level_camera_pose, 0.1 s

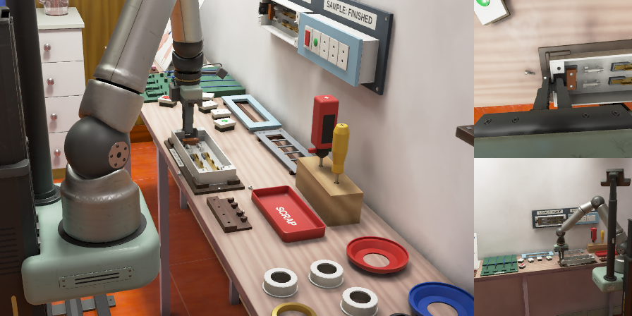R -110 572 1489, 0 100 0, 32 0 -95, 11. Base. Camera 619, 1 40 92, 100 -3 0
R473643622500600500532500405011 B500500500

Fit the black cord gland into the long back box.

R473645622500600500532500405000
